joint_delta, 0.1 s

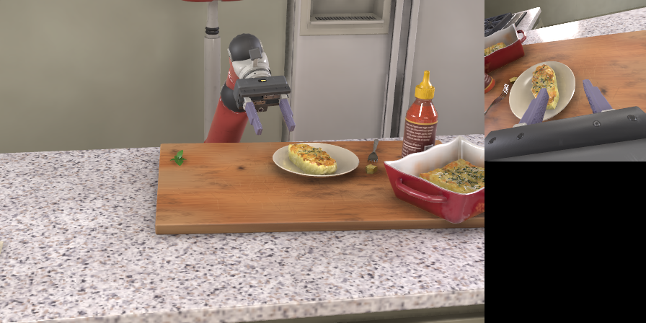R joints 22 29 -48 39 43 61 161, 579 -440 1012, 71 -50 -50, -58 -82 0, 61. Torso joints 177. Camera 1378 -1651 1539, -54 75 -39, 80 59 2

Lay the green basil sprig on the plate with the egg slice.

R472461450597464457503496
